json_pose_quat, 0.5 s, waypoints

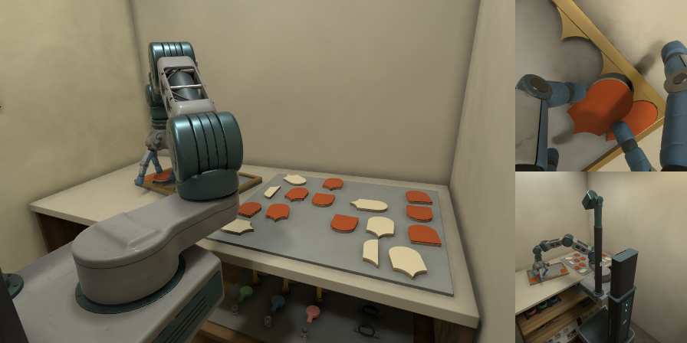R 545 379 48, 2 11 -99, 21 97 12, 51, tips 0 -37 157, 98 0 156, 0 33 157, -97 0 156. Base. Camera -201 -356 379, 84 43 -33, 44 -90 -5
{"arm": {"position": [0.545, 0.379, 0.048], "rotation": [0.004, 0.106, 0.993, 0.058], "gripper": 0.051, "thumb": [0.000, -0.037, 0.157], "index": [0.098, 0.000, 0.156], "middle": [0.000, 0.033, 0.157], "ring": [-0.097, 0.000, 0.156]}, "base": [0.000, 0.000, 0.000]}

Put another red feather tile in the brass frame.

{"arm": {"position": [0.546, 0.381, 0.042], "rotation": [0.004, 0.107, 0.992, 0.064], "gripper": 0.036, "thumb": [0.000, -0.030, 0.155], "middle": [0.000, 0.022, 0.153]}}
